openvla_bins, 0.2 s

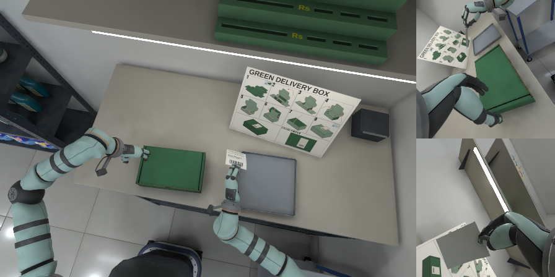R 96 102 832, 33 -67 67, -12 -73 -67, 0, tips 14 39 103, 17 46 105, 2 43 105. L -264 78 879, -17 39 91, -96 15 -24, 53, tips 13 -7 105, 18 -72 105, 4 -72 105. Base. Camera 1861, 1 -34 -94

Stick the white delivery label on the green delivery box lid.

86 128 130 130 131 120 1 128 128 128 128 128 128 128 128 128 132 123 130 128 128 128 168 128 128 128 128 128 128 128 128 128 128 128 128
